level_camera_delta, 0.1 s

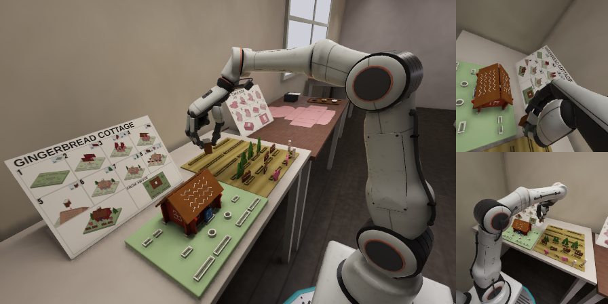R -89 302 677, -2 100 0, -96 -2 -29, 22, tips 21 46 176, 33 89 177, 9 89 178, -15 60 80, -31 59 72. Base. Camera 482, -2 46 89, 100 5 0

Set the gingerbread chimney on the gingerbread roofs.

R488495460498481499485t501507498i499496499m500497499r500500500l501500500 B500500500
